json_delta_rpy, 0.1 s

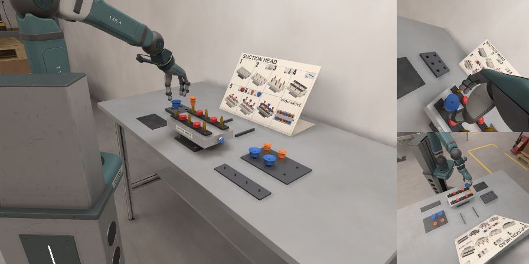R 402 -253 175, 0 0 -100, 78 -62 0, 53, tips 15 13 125, 24 81 125, 7 81 125. Base. Camera -639 -385 511, 90 4 -43, 4 -100 -1

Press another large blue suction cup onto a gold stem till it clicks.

{"arm": {"position": {"x": -9.9, "y": -14.0, "z": 4.3}, "rotation": {"roll": 0.0, "pitch": 0.0, "yaw": -2.4}}}
